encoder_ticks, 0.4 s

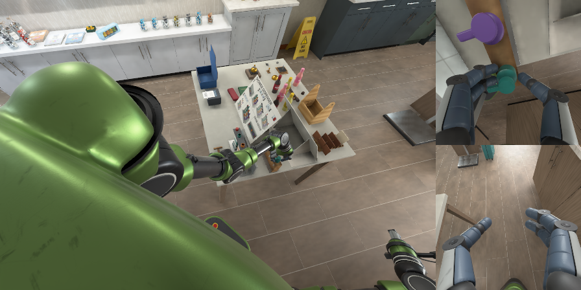R joints 41 -6 114 45 -66 68, 513 -495 307, 59 -49 -65, -64 -77 0, 57, tips 0 -38 146, 12 37 146, -12 36 146. L joints -13 29 50 35 -53 120, 649 41 121, 0 0 -100, 53 -85 0, 33, tips 0 25 143, 12 -25 145, -12 -25 145. Torso joints 818. Base. Camera 86 43 1008, 39 34 -86, 65 -76 0
2510,1978,3345,2562,1293,2819,57,0,-38,146,12,37,146,-12,36,146,1903,2376,2615,2442,1440,3408,33,0,25,143,12,-25,145,-12,-25,145,818,0,0,2048

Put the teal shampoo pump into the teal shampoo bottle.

2510,1978,3345,2562,1293,2819,58,0,-38,146,12,37,146,-12,37,146,1903,2376,2615,2442,1440,3408,8,0,-5,131,12,1,137,-12,0,137,818,0,0,2048
